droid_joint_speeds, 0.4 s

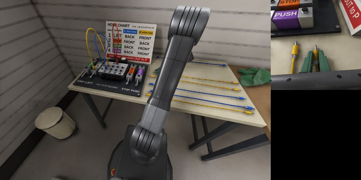R joints 14 42 73 48 85 62, 566 -1 16, -1 77 -64, 100 1 0, 14. Torso joints 287. Base. Head 13 48. Camera -92 17 506, 65 15 -74, 23 -97 0

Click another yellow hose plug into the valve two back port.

[-0.02, -0.08, -0.02, -0.05, 0.04, 0.02, 1.00, 0.000, 0.000, 0.000, 0.000, 0.00, 0.00]
